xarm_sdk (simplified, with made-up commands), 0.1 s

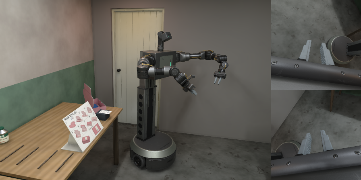R 593 -222 325, 26 68 -68, 93 -35 0, 26. L 572 259 324, 4 -67 -74, -100 -6 0, 26. Base. Camera 1371 -1697 816, -67 68 -28, 71 71 1
right.set_servo_cartesian([593.1, -222.3, 324.9, 179.9, -46.9, 69.3])
right.set_gripper_position(202)
left.set_servo_cartesian([572.0, 258.8, 324.2, -179.8, -42.0, -86.8])
left.set_gripper_position(201)
base.move(0.0, 0.0, 0.0)

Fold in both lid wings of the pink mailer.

right.set_servo_cartesian([591.8, -222.2, 325.1, 179.8, -46.9, 69.4])
left.set_servo_cartesian([570.9, 258.2, 324.2, -179.8, -42.0, -86.8])
base.move(-34.6, 1.6, -5.8)
